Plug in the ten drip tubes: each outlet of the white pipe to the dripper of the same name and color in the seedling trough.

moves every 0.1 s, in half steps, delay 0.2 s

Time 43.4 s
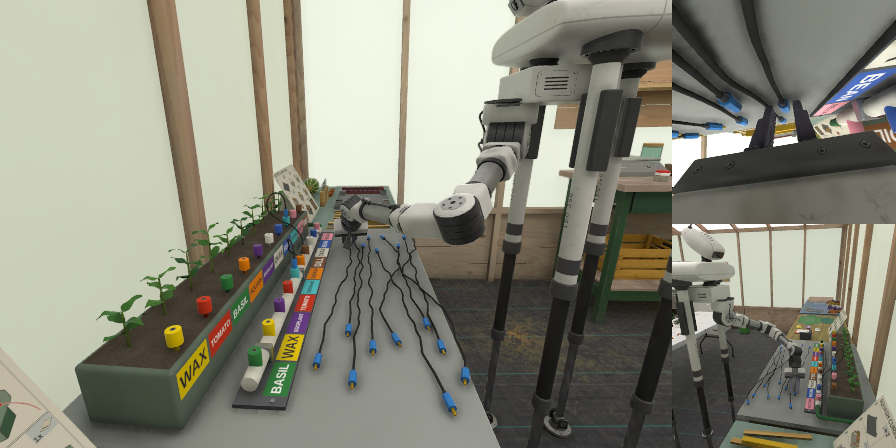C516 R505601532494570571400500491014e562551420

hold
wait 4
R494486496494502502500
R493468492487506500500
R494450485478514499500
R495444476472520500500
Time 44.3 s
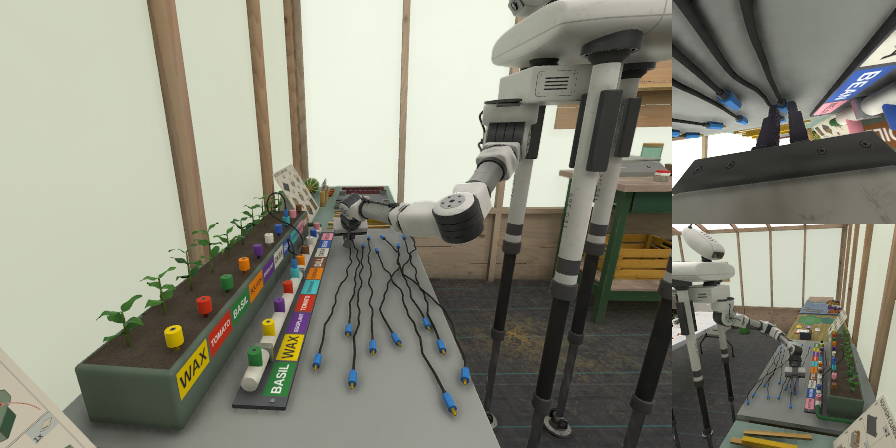C516 R504598531495573569400500493013e560548420

R492442467468524501500
R489446459467524502500
R487452454467524504500e464414513
R485456448465524504500
R485460444466524506500
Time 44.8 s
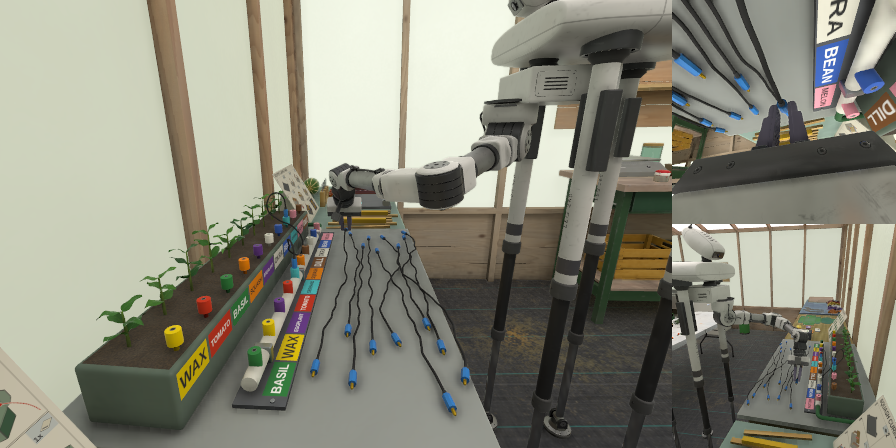C516 R503585524505587549401499511013e551532422

R483464442467524508500
R480468441467524510500
R480472439467524510500
R480476439468522512500e496442508
R477478438470522511500e501444504
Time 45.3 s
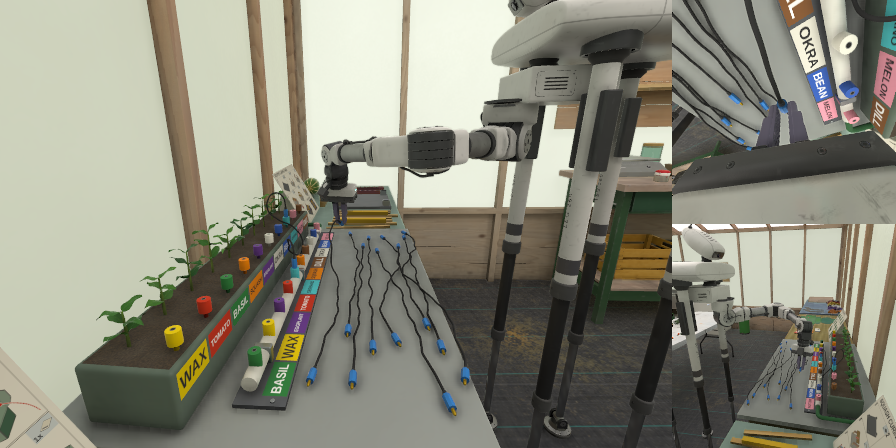C516 R498575509506598518406499534013e546511425

R476480436471524513500
R472482438470524516500
R472486438470524518500
R471488438473524519500
R469492439474524521500e513466495
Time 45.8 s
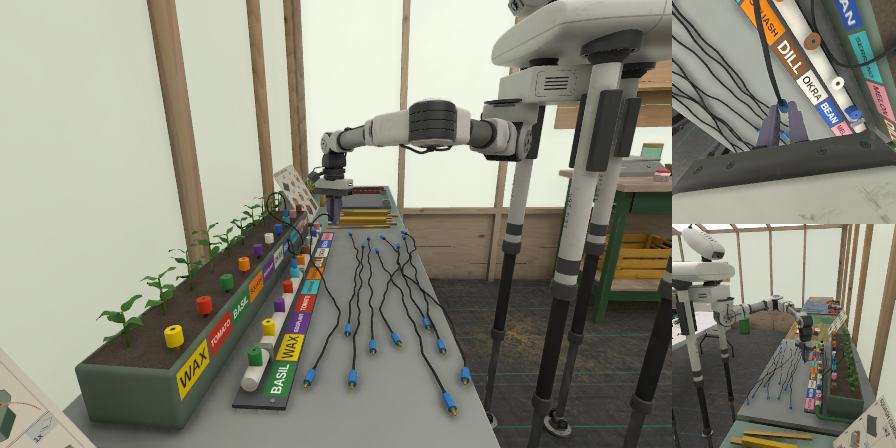C516 R493570494495600493414500551013e546501426

R468494442474524521500e513468495
R464498443474524522500e514472493
R462502444477524524500e515480490
R457506448477524524500e515486488
R455512453477524525500e510494492
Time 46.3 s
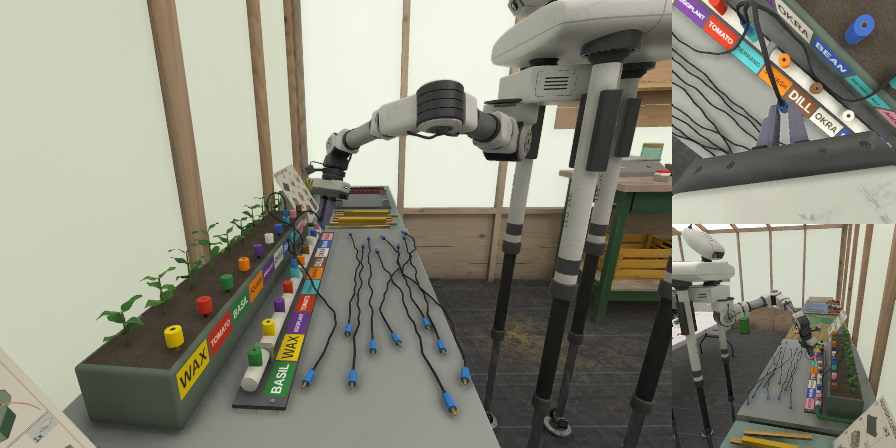C516 R484569479474593473427499569013e550493424

R450520459480524527500
R453528466482524526500
R461534481483520523500
R469532492486516520500
R483526500492512514500
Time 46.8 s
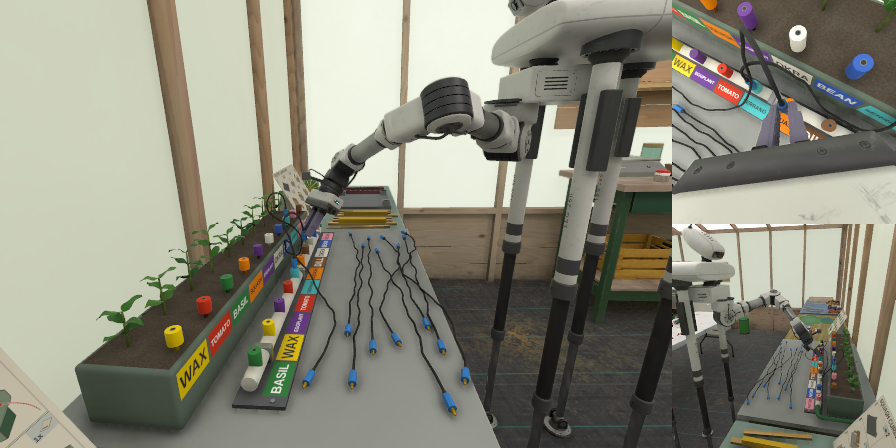C516 R473574467449578465443499582013e552493422

R493516498496508508500
R498508501500504504500
Re499496503
hold
hold
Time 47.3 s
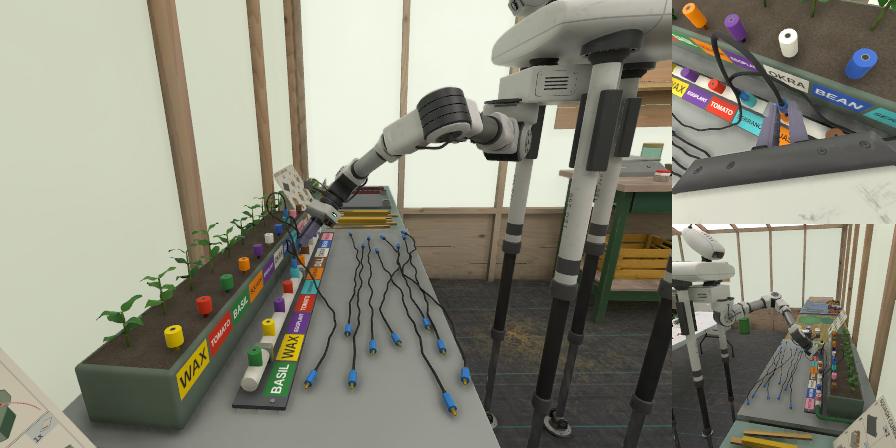C516 R469579467439571466450499587013e551497421

hold
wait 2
R503508497497500503500
R505518496
R504520499497500503500
R503516501
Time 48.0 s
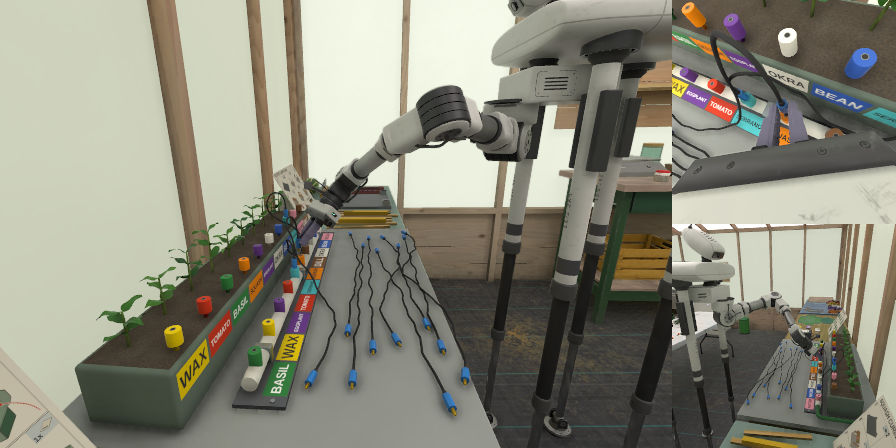C516 R470580467438570465450499586013e550498422

R500514500
R500512500
R500512500
R500518500501500497500
R499522498502500495500
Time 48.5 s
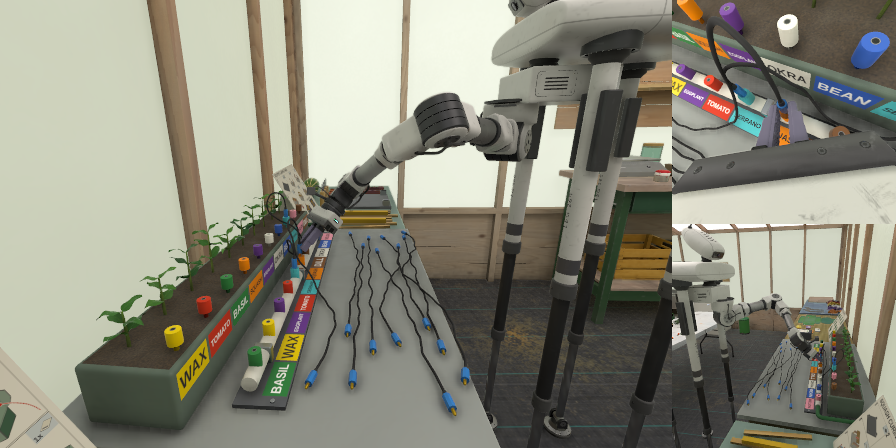C516 R470583467437569464450499586013e550500422

R499528498
R499526498502500495500
R501530497e495510504
R501532497504500492500
R501534497
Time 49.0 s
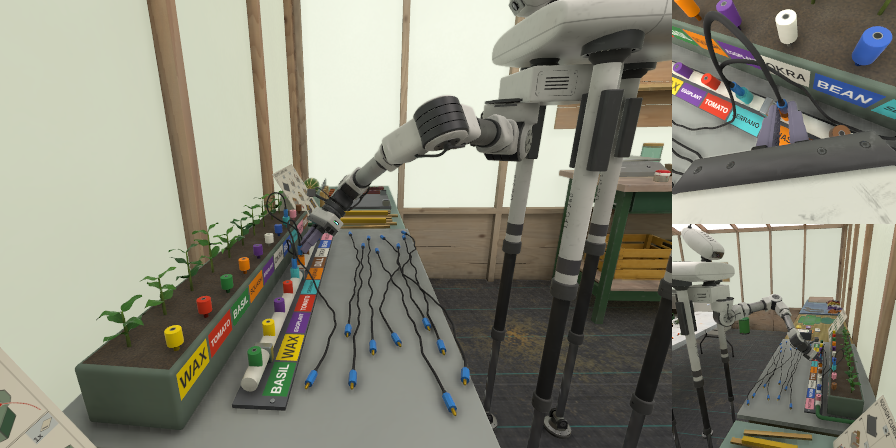C516 R470584467437569464450499587013e549502422

hold
hold
hold
hold
R499518498502498495500
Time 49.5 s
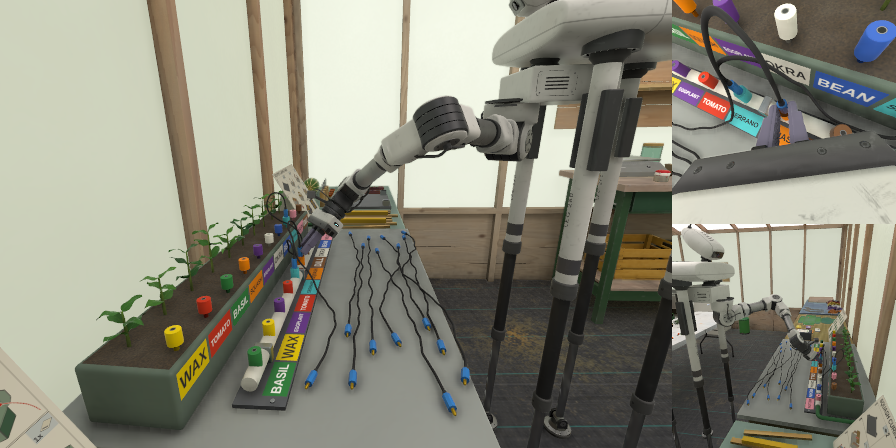C516 R470585467437569465450499587013e549502422

R499510498500498496500
R499502498499500498500
R499496498500500500500
R499494498
hold
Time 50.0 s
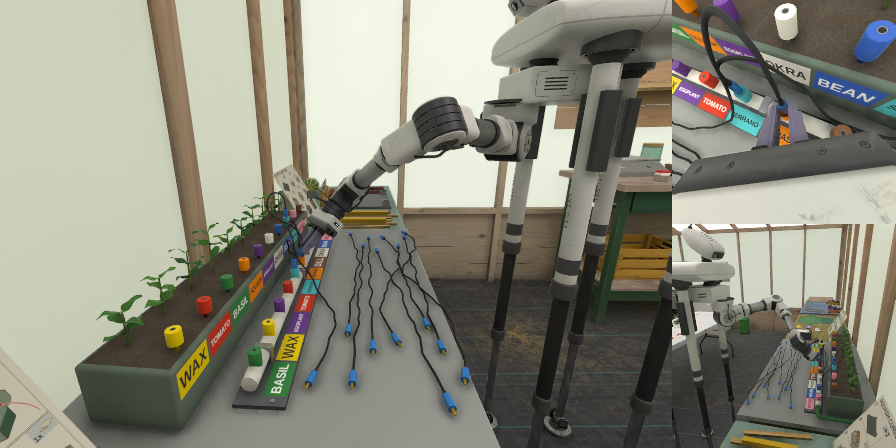C516 R470585467437569464450499586013e549502422

hold
R499496498498500501513
R499498498
hold
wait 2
R500502500500500500500
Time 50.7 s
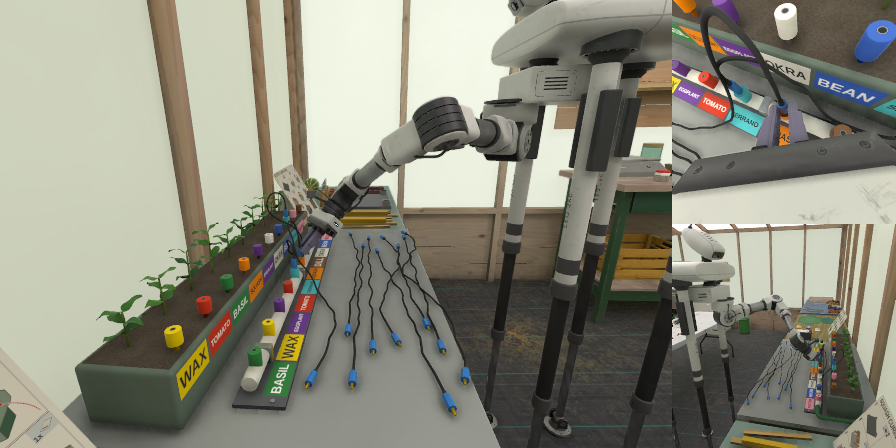C516 R470585467438570465450499587013e549502422

R501502502
hold
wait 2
R513482506500500500504e503482501
R525462510501504497500e513466495
R533440509505514492500e535444480
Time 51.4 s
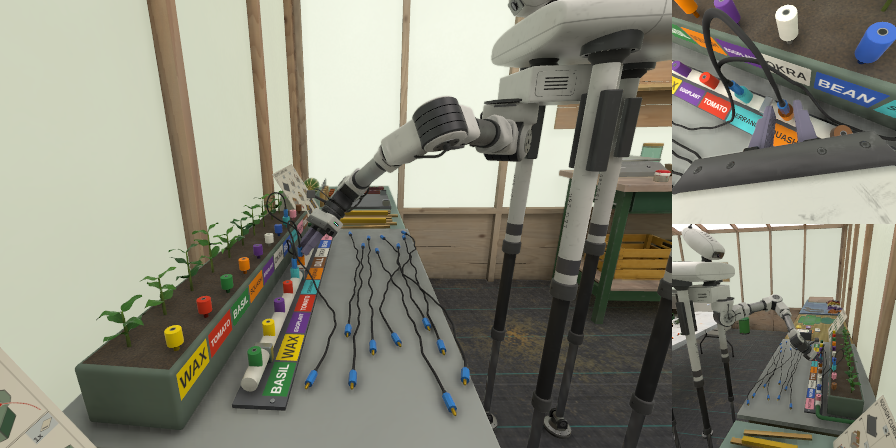C516 R470585467438569464450499586026e549502422

R534430505507524485500e555436469
R529426498508530480500e571450454
R526428488507532478500e577468450
R519432476507534478500e579486449
R518434468506534476500e575492455
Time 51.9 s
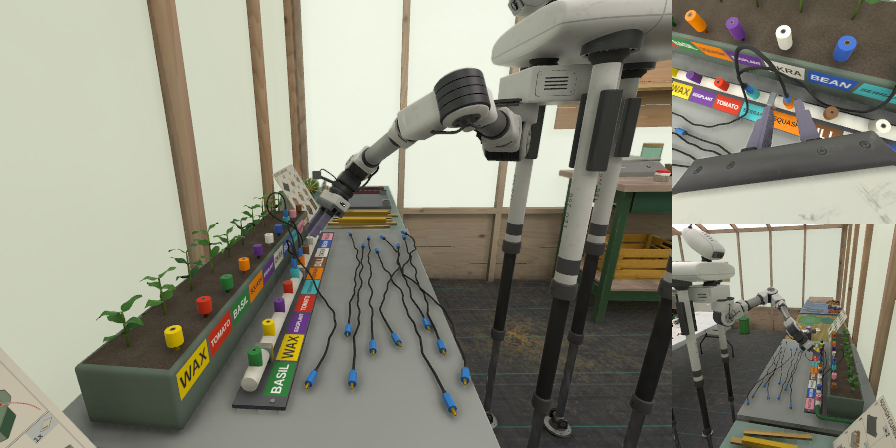C516 R478570469440576476463500593030e560489416

R514440458504534477500e567510458
R512444451502534478500e556514466
R511454443502534476500
R510460436500534477500
R507468433498534477500
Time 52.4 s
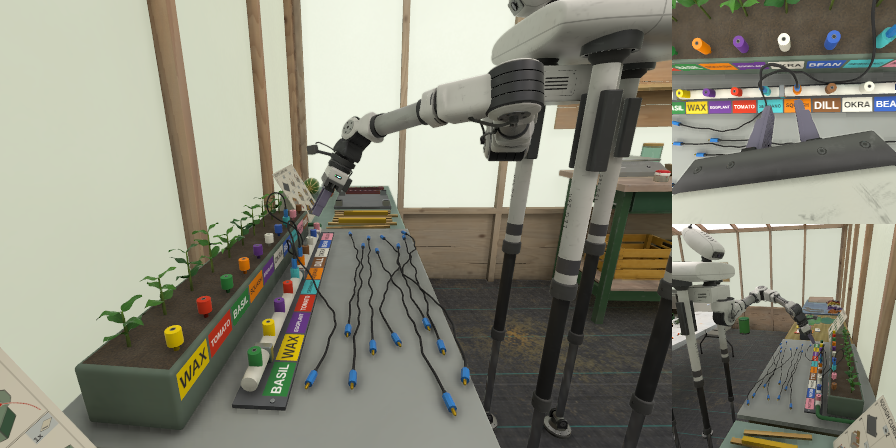C516 R482554460452587496492500600030e578488405

R505476428496534478500
R504482426495534476500
R504488424493534477500
R504492424492534478500e485502506
R503496422492534478500e482496509
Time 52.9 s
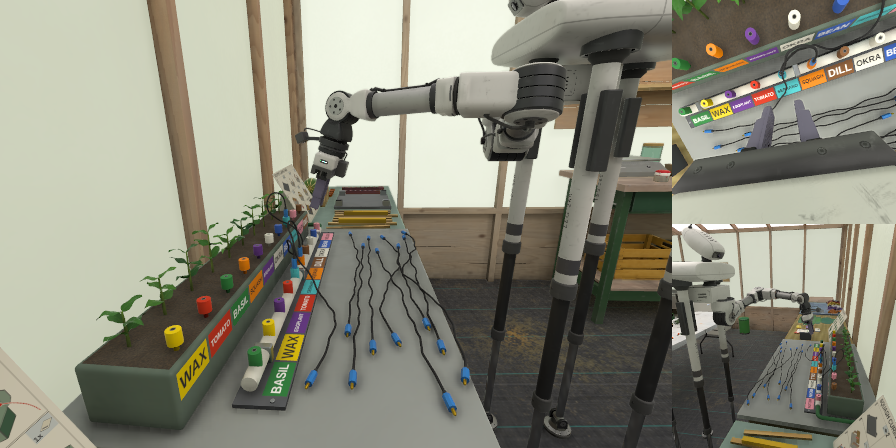C516 R484545440473596507525499597030e582491402

R501498423490534478500
R501500423489534481500
R501504423487534481500
R501506423487534481500
R501510423485534482500e471498515
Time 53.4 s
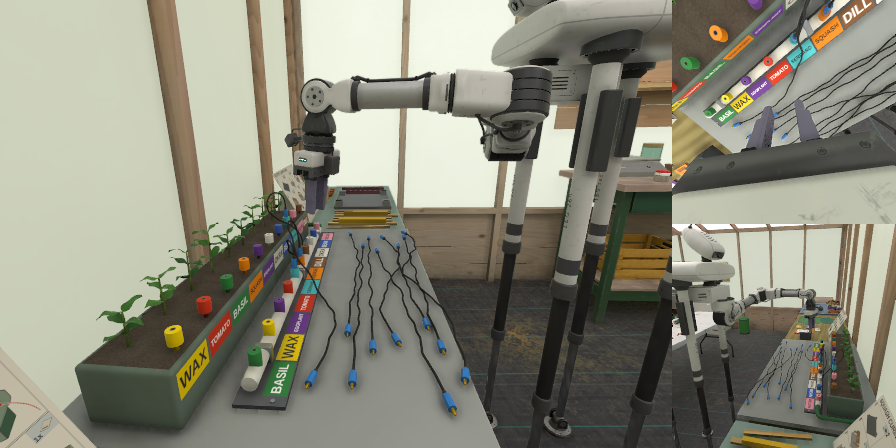C516 R485544423491599505550500587030e578491404

R500514421483534483500e474494516
R499514423484534485500
R500518425484534485500
R499522428482534485500
R499526428481534488500
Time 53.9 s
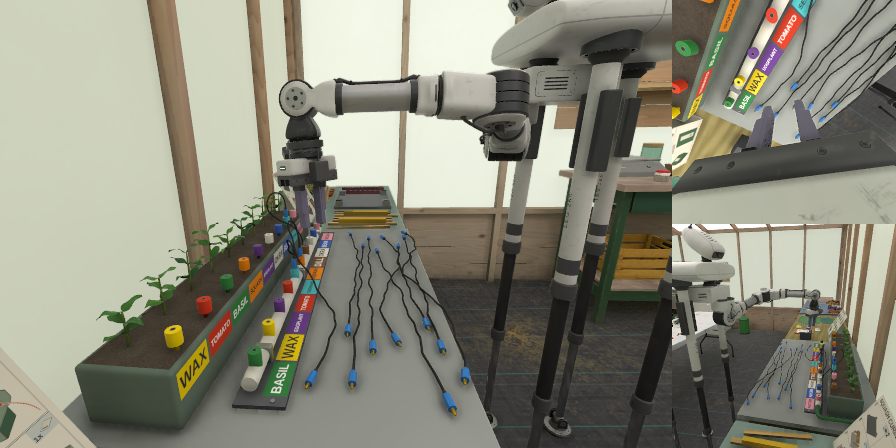C516 R485547403506600493574500568030e571492407

R499530430479534491500e491506503
R499536430479534491500e496506501
R499540434479534491500
R498546439478534493500
R498552443479536495500
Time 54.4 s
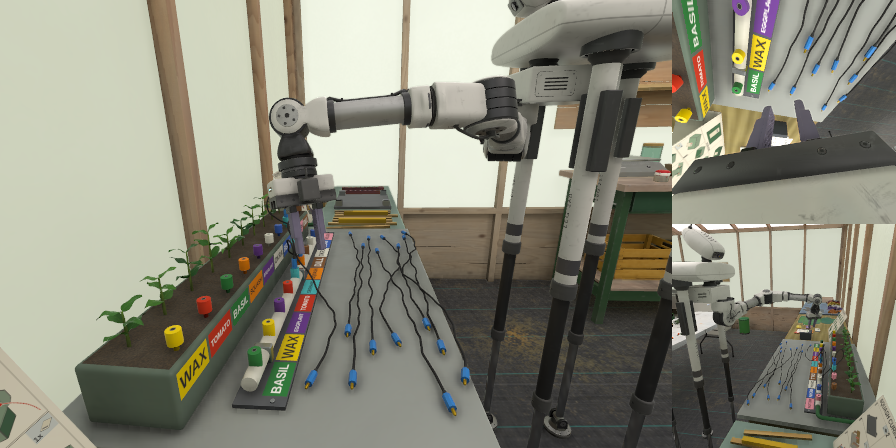C516 R485554384512596474590501543030e567494409

R499556447479536495500
R500560453478534498500
R499564462478534498500e515518488
R499568468478534499500e517518487
R498570473477534502516e519520487
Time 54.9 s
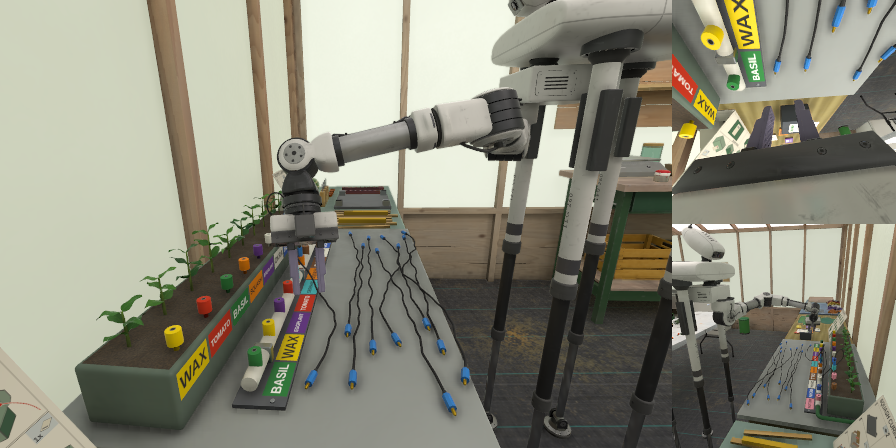C516 R485568369506588453599501513030e569500406

R499574479478534504500e524526485
R500574487480534503500e519528487
R502566493482530504500e519522489
R499554498484524504500
R499536498491516503500
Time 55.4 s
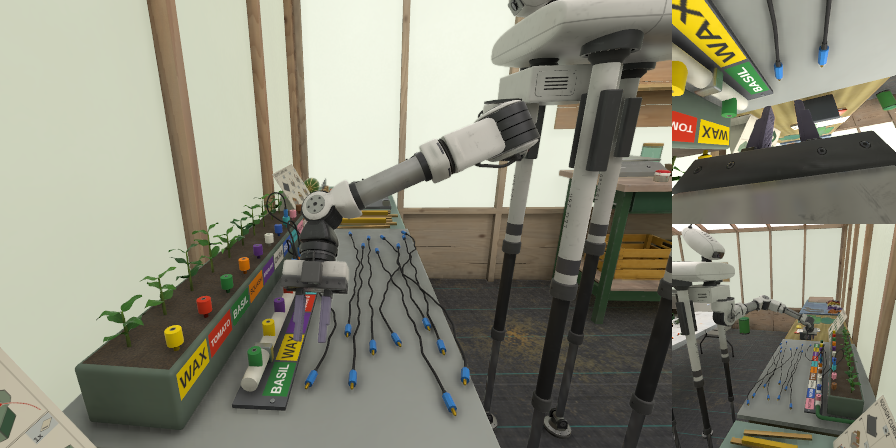C516 R485588363487576436598501480034e575507402

R500520500494510502500
R502508499
hold
hold
hold
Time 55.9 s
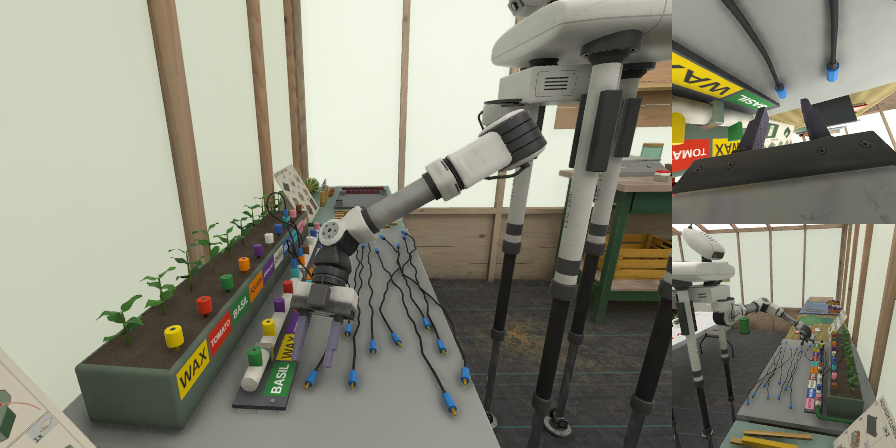C516 R485595362478571433595501470046e576509402

hold
R499506498500500500479
R499514496
R499524498
R500528500
R500524500
R500516500
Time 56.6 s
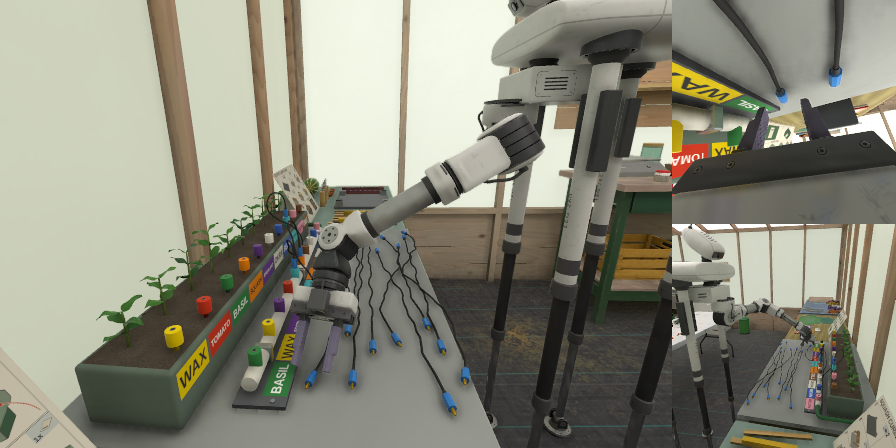C516 R485598362478571433595501470037e575513402

R500508500
hold
R500500500
R500500500501500502475
hold
hold
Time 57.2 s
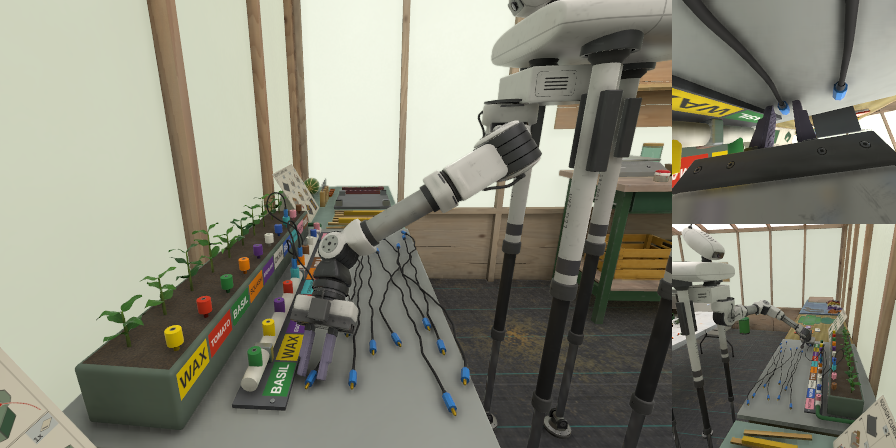C516 R485601362478571433595501470025e575514402

hold
hold
hold
hold
hold
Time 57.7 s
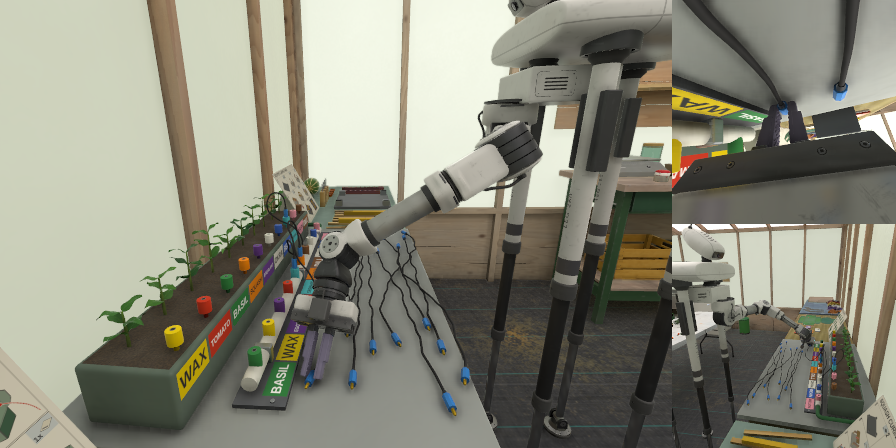C516 R485601362478571433595502470013e575514402

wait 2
R501482502504496499500
R501462502509492497500
R501444502517486494500
R500436506525480493500
R498430511530476493500
R497428516530476493500e485468510
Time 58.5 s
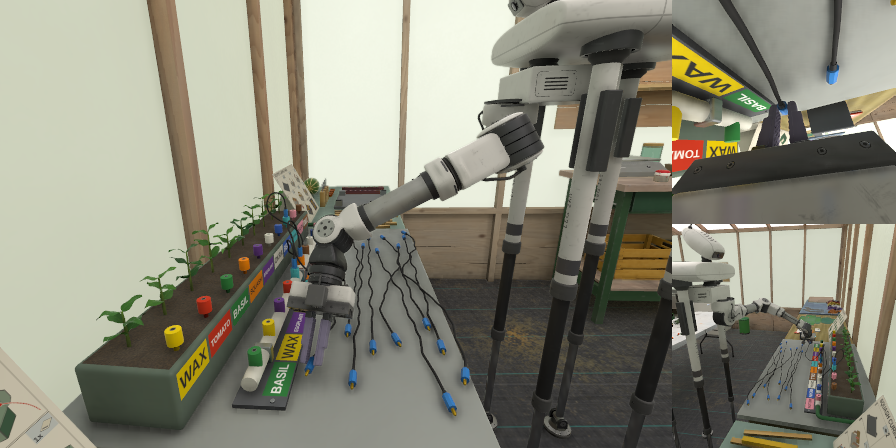C516 R485593362484577438597502477013e575511402

R497428520530476495500e483470511
R495430527531476497500e487474511
R495434532532476499500e483482511
R493436533532476499500
R491438538532476499500
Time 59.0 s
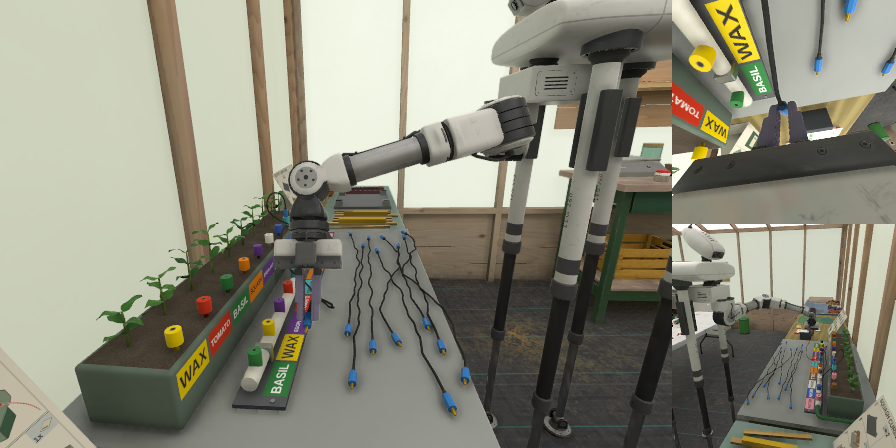C516 R484573369498593463600502500013e572502405

R488440541530476501500
R485444546529476504500
R484446549530476506500
R481450552530476506500e483488513
R477456553531476508500e485490512
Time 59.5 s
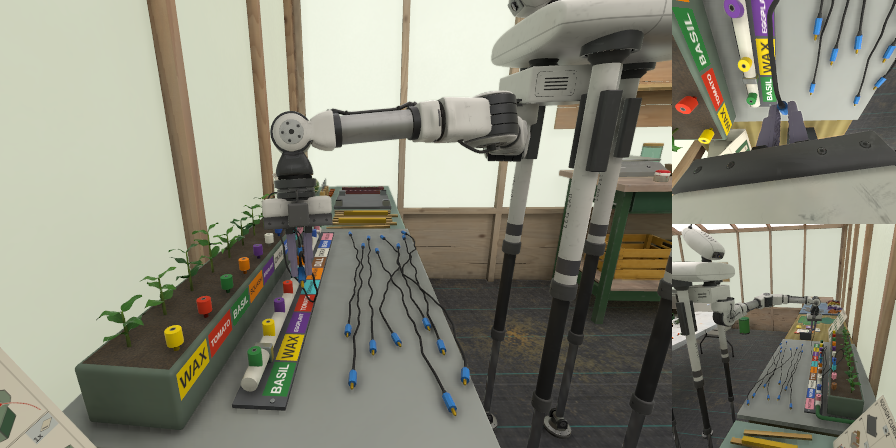C516 R480558380501599489598501521013e567500408

R472460557529476508500
R471466560529476510500
R467472561529476510500
R463480561528476513500
R457488561529478515500
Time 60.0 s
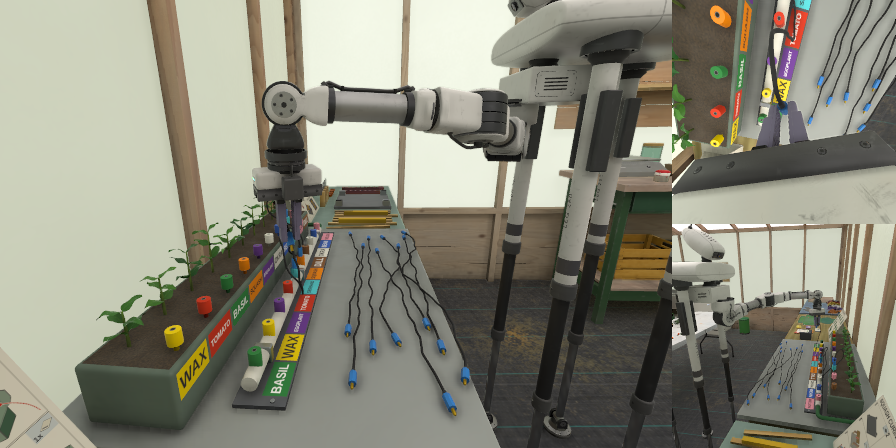C516 R474548393493599513592501540013e564499410

R451494559528478517500e501516497
R448502556528476517500
R447508552526476518500
R443520547524478519500
R441526541525478521500
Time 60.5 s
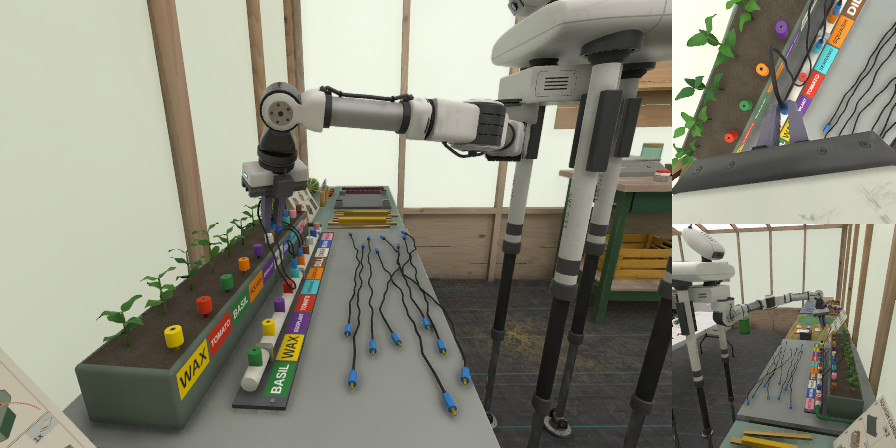C516 R462546408476591534581500558013e563503410

R442534534523476521500
R446540527521476522500e508548493
R456540519518480521500
R466538513515484518500
R481528505511488513500
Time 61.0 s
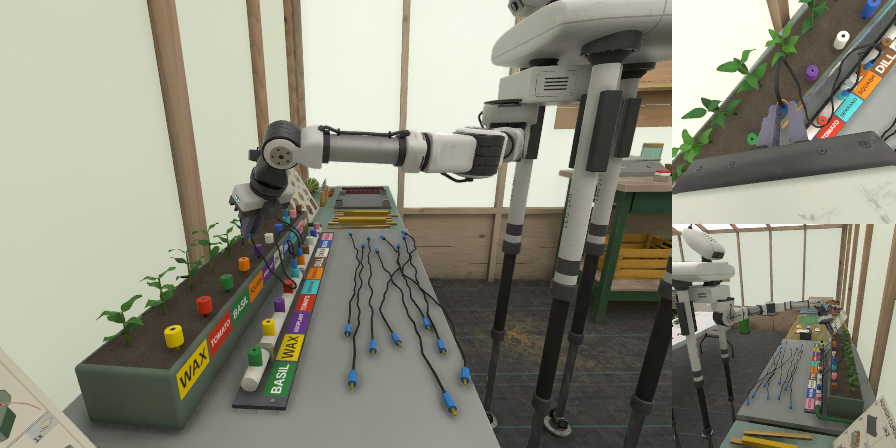C516 R448554416453577543568500573013e563514409

R490520502505494509500
R497510499501498504500
hold
hold
hold
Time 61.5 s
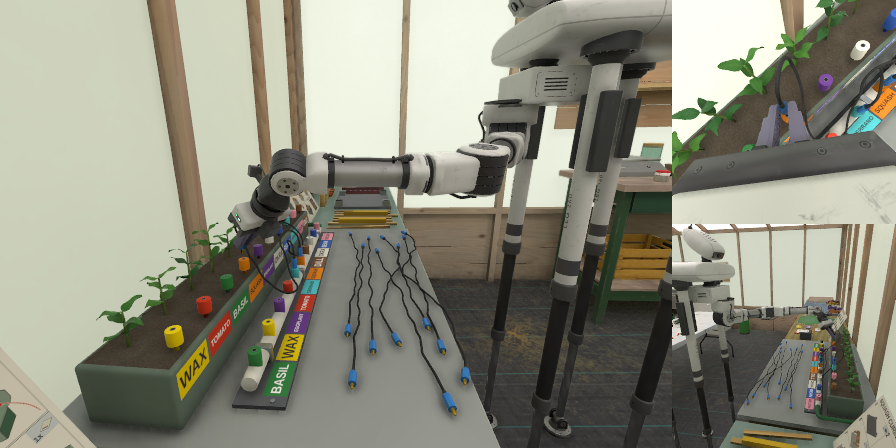C516 R444559417443569544562501578013e565523408

hold
R499508498503498501500
R501514497505498502500
R501518497
R500514500
R501512502
R501512502
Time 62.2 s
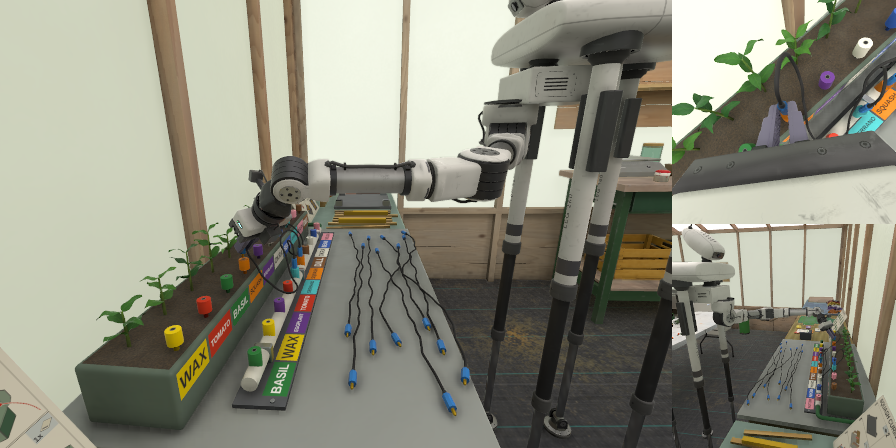C516 R444562417442568546562500579013e566525408

R500512500
R500516500499500498500
R500522500
R500528500497500497500
R500530500496500495500
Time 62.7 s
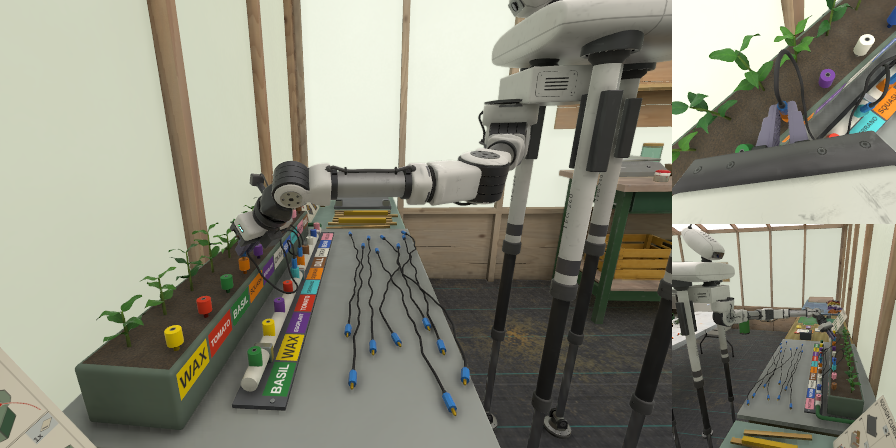C516 R444564417442568546562500579013e566527408

R500534500e491498503
R500536500
R500538500495500493500
hold
R500538500
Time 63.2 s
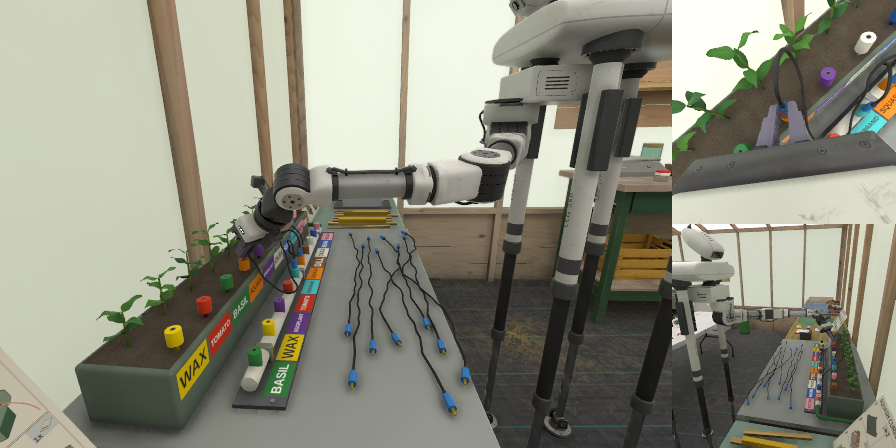C516 R444564417441567545562501579013e566526408

hold
hold
R500536500497500491500
R500540500
hold
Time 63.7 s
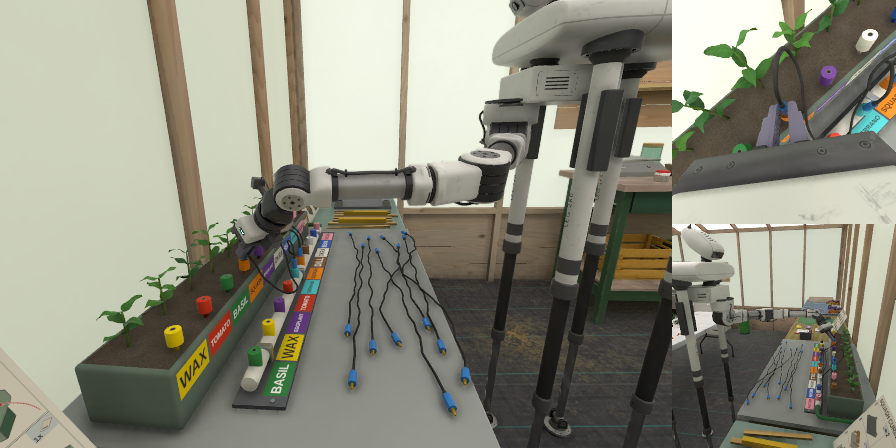C516 R444565417442568545561501579013e566526408

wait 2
R500526500498500494500
R500514500499500496500
R500504500500502500500
R500496500
R500494500500500500500
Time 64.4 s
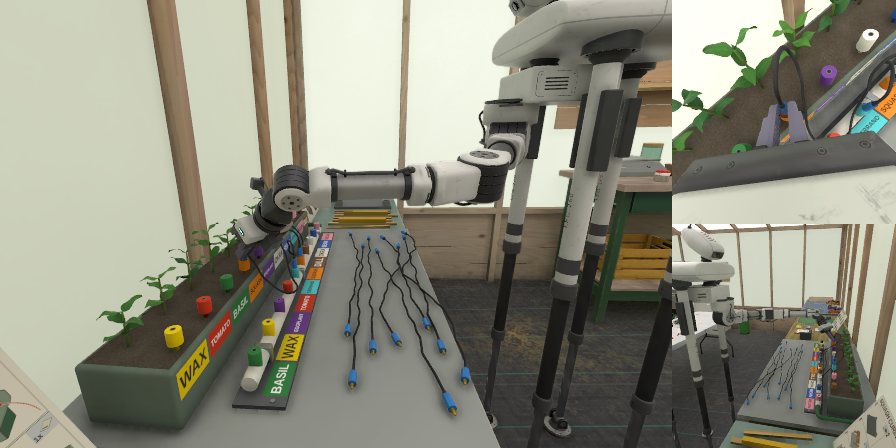C516 R444565417442568545561500579013e566527408

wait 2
R500496500501500502514
R500498500
hold
R500500500
hold
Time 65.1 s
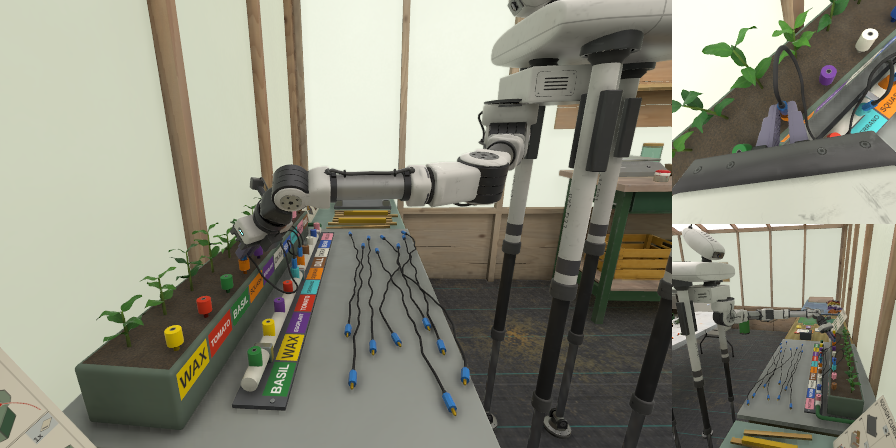C516 R444565417443568545562500579013e566527408

hold
hold
hold
hold
R514484491499500498504
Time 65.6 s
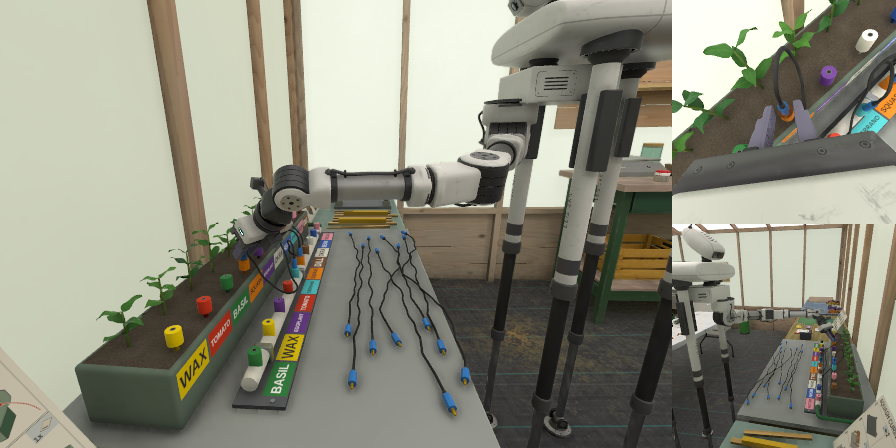C516 R444565417442568545562500579027e566527408

R528464483499496496500
R541440485495486493500e545450466
R549432499491478488500e559422463
R551434523487472483500e557406470
R551446545489468481500e543400484
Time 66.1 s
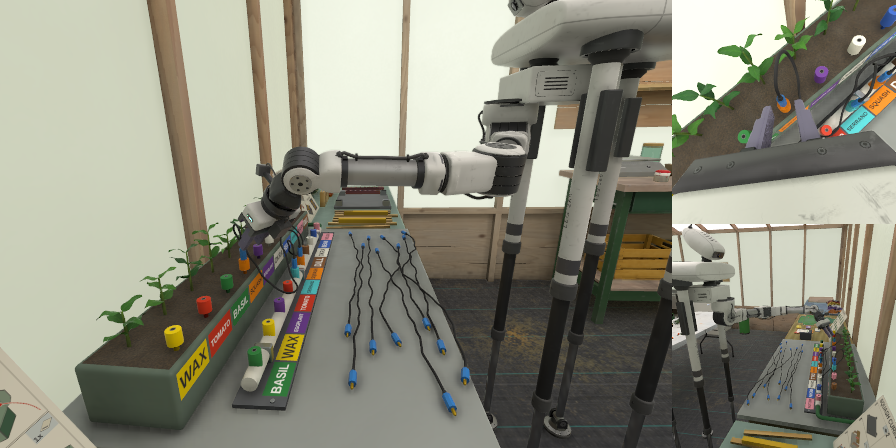C516 R452555415442572538555500584031e575517402

R545458562490466480500
R543470569492466478500
R539476577492466478500
R538482580493466477500
R535486583496466478500e472448528
